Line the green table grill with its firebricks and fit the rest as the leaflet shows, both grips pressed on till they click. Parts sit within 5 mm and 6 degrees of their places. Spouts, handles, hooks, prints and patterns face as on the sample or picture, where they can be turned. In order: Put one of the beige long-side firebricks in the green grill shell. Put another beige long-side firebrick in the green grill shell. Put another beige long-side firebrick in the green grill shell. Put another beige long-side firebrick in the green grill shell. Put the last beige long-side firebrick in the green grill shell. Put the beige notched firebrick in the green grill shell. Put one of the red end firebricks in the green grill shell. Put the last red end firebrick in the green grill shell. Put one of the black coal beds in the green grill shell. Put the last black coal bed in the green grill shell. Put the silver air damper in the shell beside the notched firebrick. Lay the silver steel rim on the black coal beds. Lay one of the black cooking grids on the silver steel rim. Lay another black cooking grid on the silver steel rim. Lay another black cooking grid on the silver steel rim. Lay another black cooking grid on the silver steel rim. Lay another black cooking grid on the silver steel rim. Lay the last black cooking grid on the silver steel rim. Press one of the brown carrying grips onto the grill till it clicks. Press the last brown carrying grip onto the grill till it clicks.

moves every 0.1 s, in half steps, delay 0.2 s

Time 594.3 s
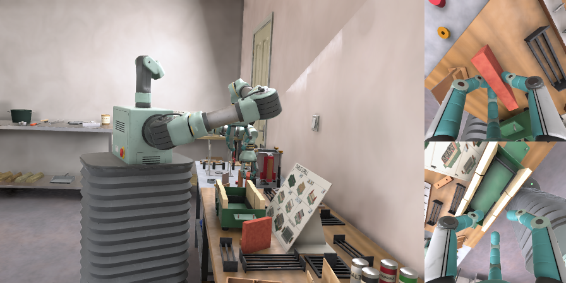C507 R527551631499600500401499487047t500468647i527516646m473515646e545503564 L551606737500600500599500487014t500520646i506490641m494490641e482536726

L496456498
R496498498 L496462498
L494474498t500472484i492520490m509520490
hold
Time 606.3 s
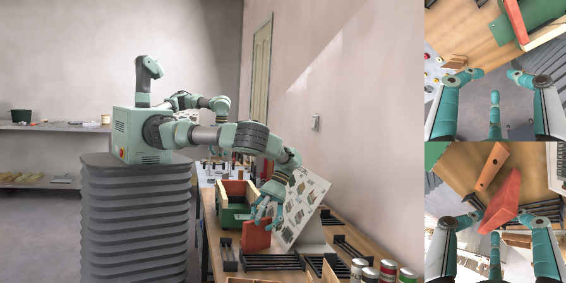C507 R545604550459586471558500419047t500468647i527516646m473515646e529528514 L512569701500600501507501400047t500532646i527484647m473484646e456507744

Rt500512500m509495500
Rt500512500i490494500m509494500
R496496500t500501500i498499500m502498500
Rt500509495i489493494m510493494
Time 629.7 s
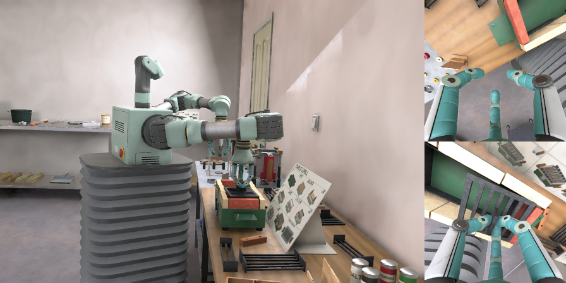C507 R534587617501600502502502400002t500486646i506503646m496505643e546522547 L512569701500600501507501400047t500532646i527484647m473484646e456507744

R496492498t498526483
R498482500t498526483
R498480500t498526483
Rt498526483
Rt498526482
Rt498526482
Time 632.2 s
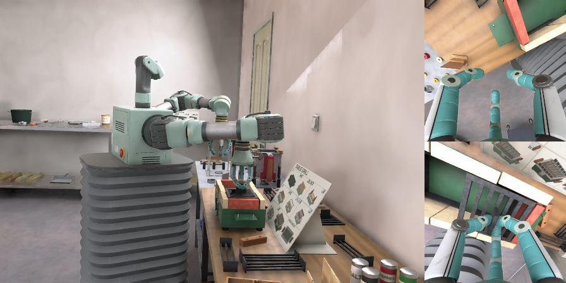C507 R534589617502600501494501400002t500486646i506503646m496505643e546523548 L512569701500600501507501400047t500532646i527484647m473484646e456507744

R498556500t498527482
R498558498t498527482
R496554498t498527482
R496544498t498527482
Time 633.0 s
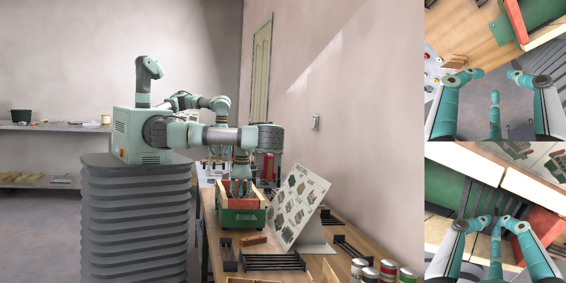C507 R534603617503600501494501400002t500486646i506503646m496505643e547532549 L512569701500600501507501400047t500532646i527484647m473484646e456507744

Rt498527482
Rt498527482
Rt498527482
R498500500t499520489i484487488m516489487
Rt500506497i495495497m505497497
Rt500499500i501500500m499500500
Rt500498500i502501500m498501500
Rt500497500i503501500m497501500
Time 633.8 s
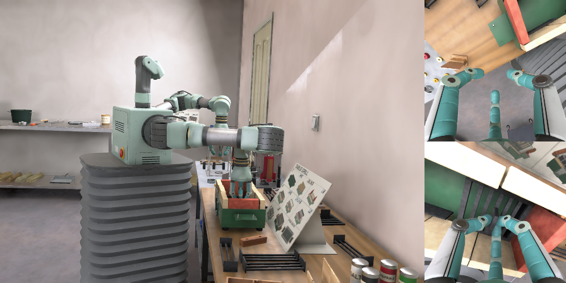C507 R534605617503600501494501400004t500485646i506504647m495505644e547533549 L512569702500600501507501400047t500532646i527484647m473484646e456507744

Rt500496499i504502499m495502500
Rt500491500i511506500m488505502
Rt500494500
Rt500499501m492503502
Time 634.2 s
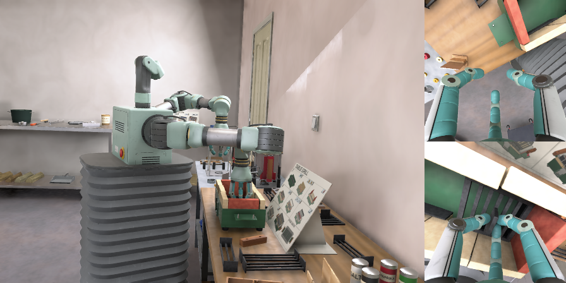C507 R534605617503600501494501400012t500481646i510506646m491507644e547533549 L512569702500600500507501400047t500532646i527484647m473484646e456507744

Rm496501501
hold
hold
R498494500
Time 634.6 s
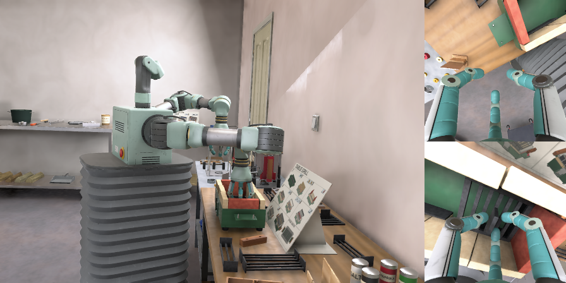C507 R534605617503600501494501400028t500478647i519511647m482511646e547533549 L512569701500600501507501400047t500532646i527484647m473484646e456507744

R498476500
R498454498
R504428496
R515410487500502500500
R545404472500506500500
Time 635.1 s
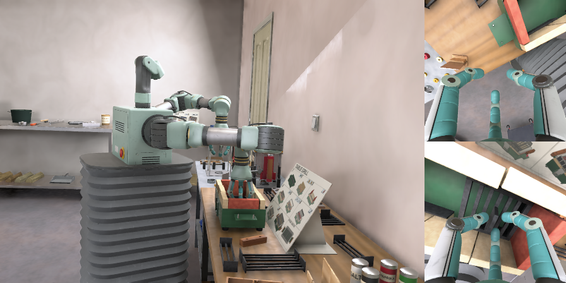C507 R534604617503600501494501400028t500478647i519511647m481511646e547531549 L512569702500600501507501400047t500532646i527484647m473484646e456507744

R576410454500510500500
R601424441500512500500
R611442434500512500500
R599458439500510500500
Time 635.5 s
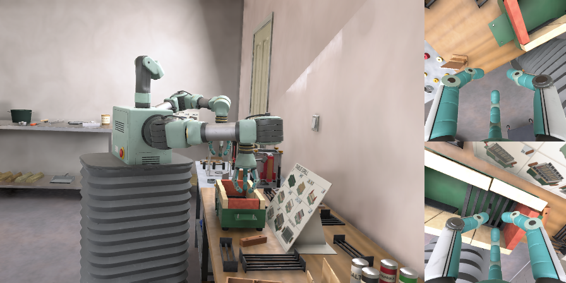C507 R539590614503600501491501400028t500478647i519511647m481511646e545523544 L512569702500600500507500400047t500532646i527484647m473484646e456507744

R578470452500508500500
R547480470
R523488485
hold
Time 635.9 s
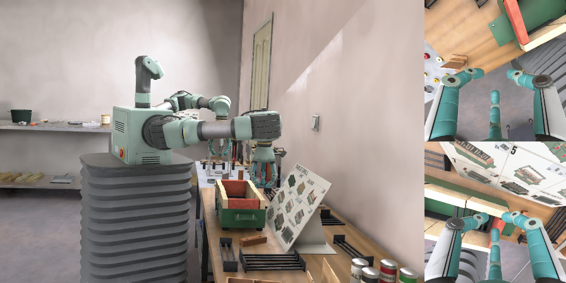C507 R555582604502600501486501401028t500478647i519511647m481511646e541520535 L512569701500600501507501400047t500532646i527484647m473484646e456507744

hold
hold
hold
B500500503
B499499511
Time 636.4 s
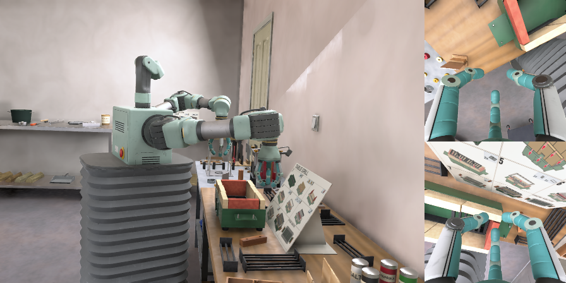C507 R558581602502600501485501401028t500478647i519511647m481511646e540519534 L512569701500600501507501400047t500532646i527484647m473484646e456507744

B498498523
B497497536
B496496547
B495495557
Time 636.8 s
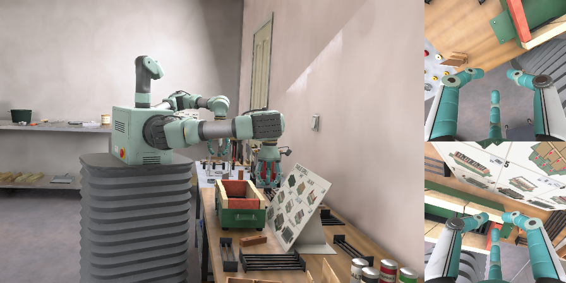C507 R559581606503600501488501401028t500478647i519511647m481511646e542519537 L510569704500600501510501401047t500532646i527484647m473484646e452507744

B494494565
B494494572
B493493577
B493493581
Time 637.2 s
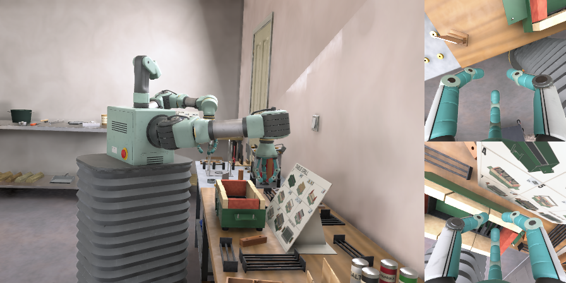C507 R558581625502600501503501400028t500478647i519511647m481511646e553519553 L494569713500600500525501403047t500532646i527484647m473484646e431507744

B493492582
B494493581
B494493577
B494494572
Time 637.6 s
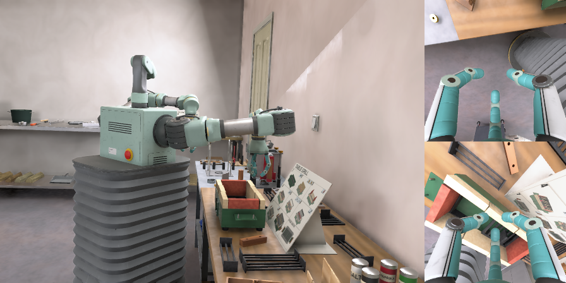C507 R552581651502600502526501403028t500478647i519511647m481511646e563519580 L470569722500600500547500412047t500532646i527484647m473484646e401507738

B494494565
B495495556
B496496546
B497497535
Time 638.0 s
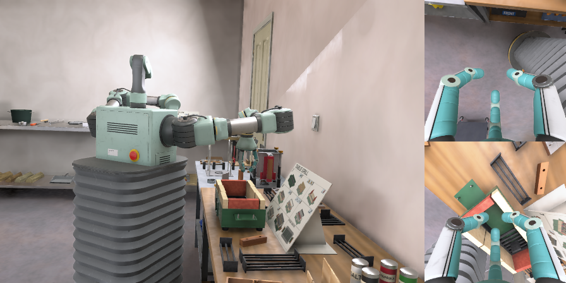C507 R541581673502600502546501411028t500478647i519511647m481511646e567519607 L446569726500600500564500423047t500532646i527484647m473484646e375507727

B498498523
B499499510
hold
hold
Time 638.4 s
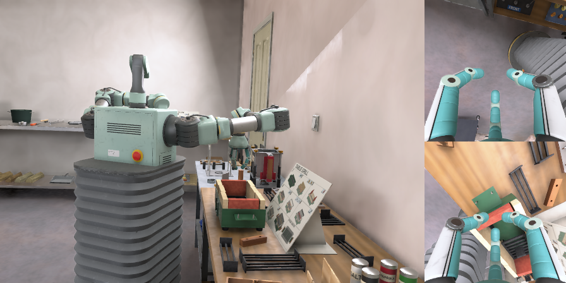C507 R534581683502600502555501416028t500478647i519511647m481511646e567519620 L433569726500600500572500431047t500532646i527484647m473484646e363507719

R522498499500502500500 B500500500
R550496500500506500500
R594498499500510500500
R628498498500514500500
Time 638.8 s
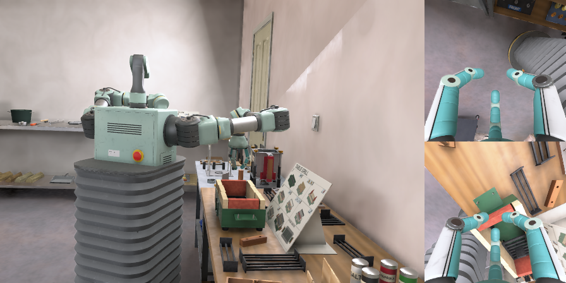C507 R534581684501600502555501417028t500478647i519511647m481511646e567519620 L433569726499600500572501431047t500532646i527484647m473484646e363507719

R654500492500516500500
R666500490500518500500
R671504482500518500500
R671504476500520500500
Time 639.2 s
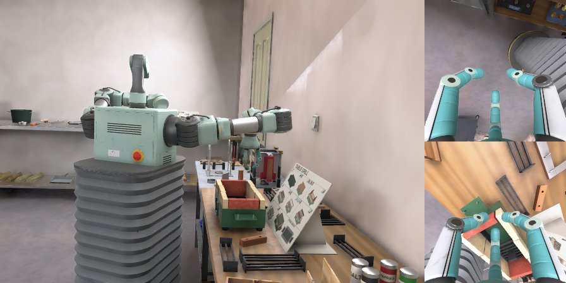C507 R548581684501600502551501414028t500478647i519511647m481511646e568520614 L433569726499600500572501431047t500532646i527484647m473484646e363507719

R669508468498520500500
R666510458498522498500
R663514444500522498500
R657518430500522498500
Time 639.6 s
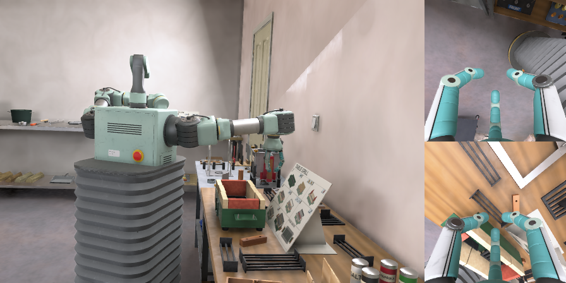C507 R578583681500600501541501409028t500478647i519511647m481511646e569522610 L433569725499600500573501431047t500532646i527484647m473484646e363507719

R644524411500520498500
R629530394500520498500
R614536376500520498500
R602540367500520500500
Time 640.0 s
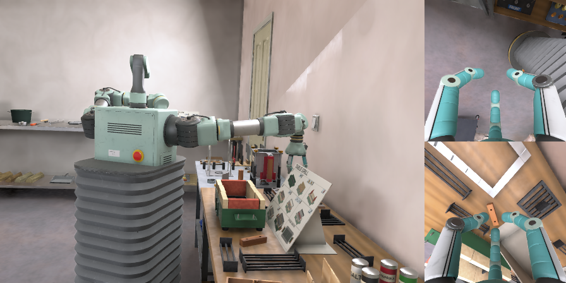C507 R603586672500600501530501405028t500478647i519511647m481511646e570524608 L433569726499600500573501431047t500532646i527484647m473484646e363507719

R589546363498520500500
R580550370498518500500
R563552395498514498500
R544548424500510498500
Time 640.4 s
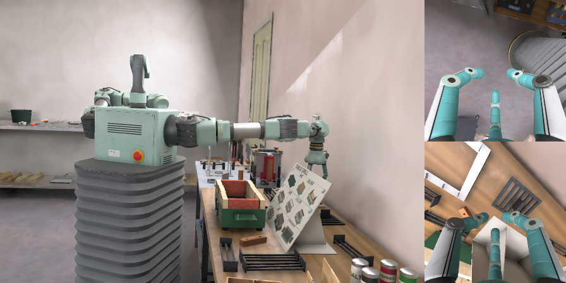C507 R620592652500600501519501402028t500478647i519511647m481511646e571528601 L433569725499600500572501431047t500532646i527484647m473484646e363507719

R524532457500506498500
R511516477
hold
hold
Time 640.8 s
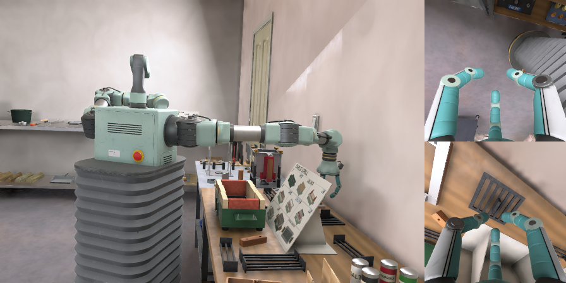C507 R629600638500600500513500401028t500478647i519511647m481511646e571532598 L433569725499600500572501431047t500532646i527484647m473484646e363508719

hold
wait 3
R494496500
hold
hold
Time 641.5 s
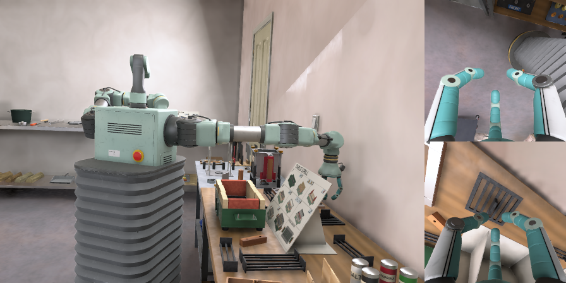C507 R630601637500600500512500401028t500478647i519511647m481511646e571533598 L433569725499600500573501431047t500532646i527484647m473484646e363508719

R494494498
hold
hold
R496496498
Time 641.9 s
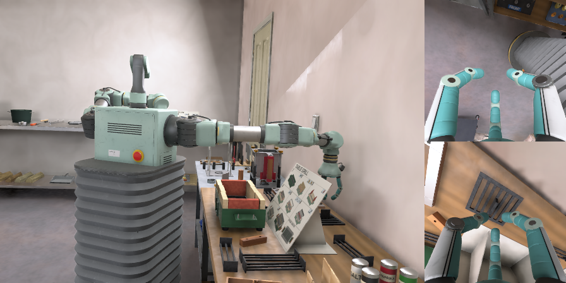C507 R629601638500600500512500401028t500478647i519511647m481511646e571533598 L433569725499600500572501431047t500532646i527484647m473484646e363508719

R496500498
R498514498
R498532500
R498552498
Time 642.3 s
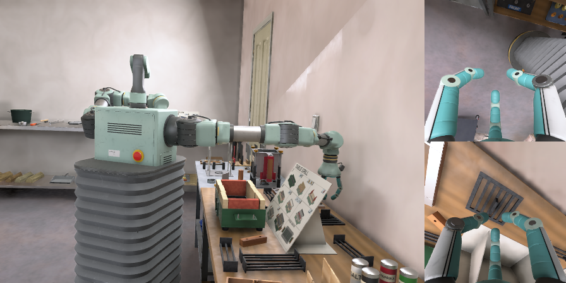C507 R629601638500600500512500401028t500478647i519511647m481511646e571533597 L433569725499600500572501431047t500532646i527484647m473484646e363508719

R498562500
R496562498
R496558500
R496548498
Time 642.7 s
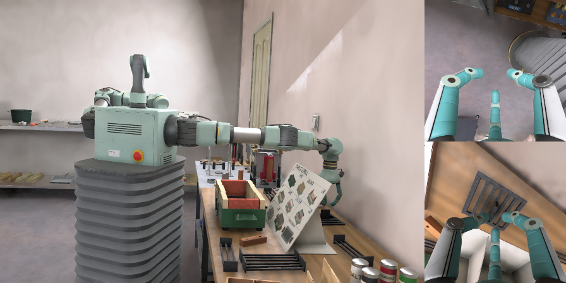C507 R630609638500600500512500401028t500478647i519511647m481511646e571536599 L433569725499600500573501431047t500532646i527484647m473484646e363508719

R496538498
R496524498
hold
hold
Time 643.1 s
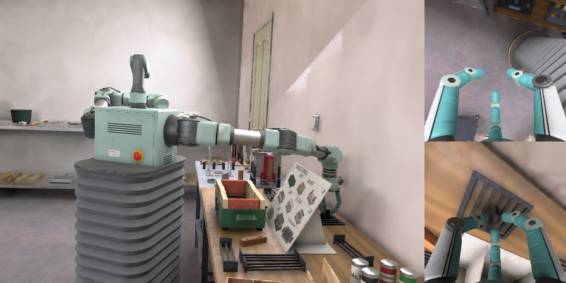C507 R630617638500600500512500401028t500478647i519511647m481511646e571540602 L433569725499600500572501431047t500532646i527484647m473484646e363508719

Rt500505500i496498500m503498501
Ri495498500
Rt500505500i495497500m504498500
Rt500505500i495497500m505497500
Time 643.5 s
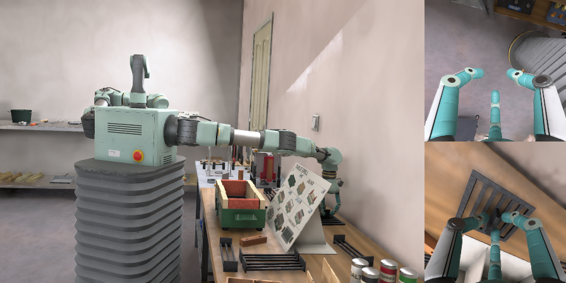C507 R629619638500600500512500401025t500480647i518510647m482510647e571541602 L433569725499600500572501431047t500532646i527484647m473484646e363508719

Rt500505500i495497500m505497500
Rt500503500i495497500m505497500
Rt500500499i495497500m505497500
Ri499499499m506497499
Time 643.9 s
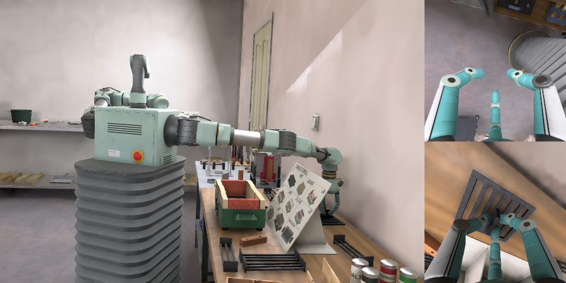C507 R629619638500600500512500401013t500485647i512507647m487507647e571541602 L433569726499600500573501431047t500532646i527484647m473484646e363508719

Rm506496499
Ri501500499m506496499
Rt500505498i494496497m505496496
Rt500514493i482489489m516489488
